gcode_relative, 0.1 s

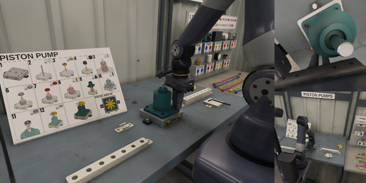R 364 -38 55, 0 0 -100, 99 -14 0, 13. Base. Camera -19 519 352, 70 -62 -34, -66 -75 1

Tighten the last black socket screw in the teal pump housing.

G91 G1 X-0.9 Y0.1 Z-0.3 A0.0 B0.0 C-8.3 S1.3
